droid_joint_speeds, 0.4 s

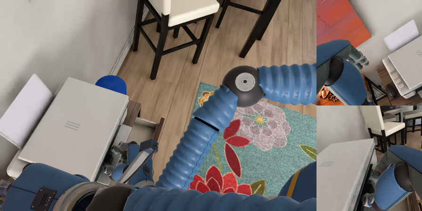R joints 74 -4 64 67 43 100 12, 770 -40 803, 69 -6 -72, -6 -100 2, 8, tips 26 51 197, 29 98 199, 11 72 101, -18 69 90. L joints 145 -12 1 100 18 -8 -6, 770 169 1112, 0 0 -100, -100 0 0, 154, tips 26 17 196, 37 -167 198, 7 -168 200, -22 -169 194. Torso joints 325. Camera 612 220 1701, 6 -51 -86, -95 -29 11

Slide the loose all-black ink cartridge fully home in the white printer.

[0.00, 0.01, 0.00, 0.01, -0.01, -0.02, 0.00, 1.00, 0.002, 0.001, 0.003, 0.000, 0.000, 0.000, 0.000, 0.000, 0.000, 0.000, 0.000, 0.000, 0.00, 0.00, 0.00, 0.00, 0.00, 0.00, 0.00, 0.00, 0.000, 0.000, 0.000, 0.000, 0.000, 0.000, 0.000, 0.000, 0.000, 0.000, 0.000, 0.000, 0.000]
